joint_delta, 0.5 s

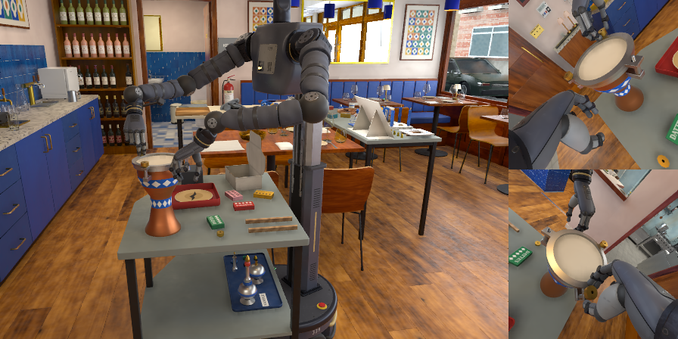R joints 55 23 -56 62 81 -64 -49, 625 -94 295, 0 0 -100, 30 96 0, 29, tips 15 25 124, 24 69 125, 6 69 125, -9 40 65, -22 39 59. L joints 43 44 -66 94 52 -45 9, 547 161 245, 0 0 -100, -78 62 0, 37, tips 15 -21 124, 23 -73 125, 6 -73 125, -10 -40 66, -22 -39 59. Torso joints 929. Base. Camera 1029 1344 666, -51 -81 -30, -85 53 0

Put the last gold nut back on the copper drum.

R532456505398560419314477t502522494i498488497m499489496r500500498l501501498 L296452570503145501825499t500500500i500500500m500500500r500500500l500500500 B500500500
